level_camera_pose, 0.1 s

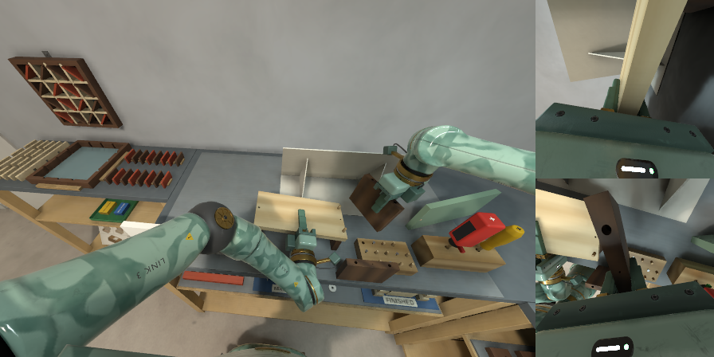R 314 438 317, -11 99 0, 93 10 36, 18. L 103 518 340, 7 0 100, -15 99 1, 18. Base. Head 5 46. Camera 625, 0 72 70, 100 0 0
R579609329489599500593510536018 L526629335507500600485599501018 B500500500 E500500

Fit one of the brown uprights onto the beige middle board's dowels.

R573609328487599500598513514000 L526629335507499600485599502000
